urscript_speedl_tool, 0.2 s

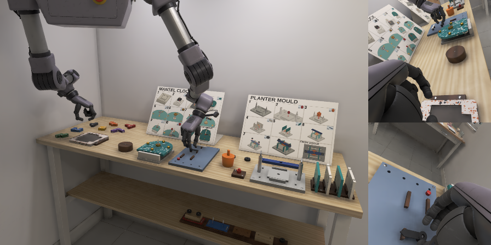R 48 461 1179, 0 100 0, -69 0 -73, 23, tips 15 28 124, 22 66 125, 5 66 125, -11 40 65, -27 38 59. L -508 396 1323, 6 99 -14, -99 4 -12, 14, tips 15 -26 109, 23 -67 110, 5 -43 74, -11 -40 66, -27 -38 59. Base. Camera 511, 1 28 96, 100 -2 0

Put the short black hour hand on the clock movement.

speedl(in_tool([-0.003, 0.004, 0.037, 0.00, 0.00, 0.00]), a=5) # right
rq_move(186) # right
set_thumb([0.000, 0.000, 0.000]) # right
set_index([0.000, 0.000, 0.000]) # right
set_middle([0.000, 0.000, 0.000]) # right
set_ring([0.000, 0.000, 0.000]) # right
set_little([0.000, 0.000, 0.000]) # right
speedl(in_tool([0.000, 0.000, 0.000, 0.00, 0.00, 0.00]), a=5) # left
rq_move(218) # left
set_thumb([0.000, 0.000, 0.000]) # left
set_index([0.000, 0.000, 0.000]) # left
set_middle([0.000, 0.000, 0.000]) # left
set_ring([0.000, 0.000, 0.000]) # left
set_little([0.000, 0.000, 0.000]) # left
set_base([0.000, 0.000, 0.00])
